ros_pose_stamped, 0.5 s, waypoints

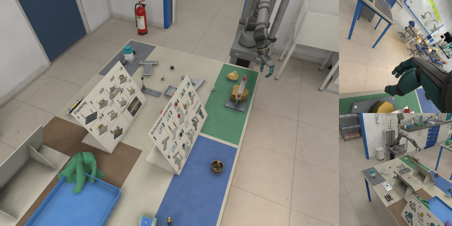R 566 156 202, 0 0 -100, 62 78 0, 33, tips 12 17 105, 18 62 106, 3 62 105. Base. Camera 1684 47 1032, -58 -26 -77, -39 92 -1
pose: {position: {x: 0.5661, y: 0.1563, z: 0.2023}, orientation: {x: -0.331, y: -0.944, z: 0.001, w: 0.002}}
gripper: {position: 0.0329}
thumb: {thumb_x: 0.0122, thumb_y: 0.0166, thumb_z: 0.1050}
index: {index_x: 0.0175, index_y: 0.0620, index_z: 0.1056}
middle: {middle_x: 0.0032, middle_y: 0.0622, middle_z: 0.1050}
base: {forward: 0.0000, left: 0.0000, turn_left: 0.000}

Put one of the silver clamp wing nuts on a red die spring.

pose: {position: {x: 0.5662, y: 0.1561, z: 0.2023}, orientation: {x: -0.331, y: -0.944, z: 0.001, w: 0.002}}
gripper: {position: 0.0328}
thumb: {thumb_x: 0.0123, thumb_y: 0.0163, thumb_z: 0.1050}
middle: {middle_x: 0.0032, middle_y: 0.0622, middle_z: 0.1049}
base: {forward: -0.0193, left: -0.1315, turn_left: -0.002}
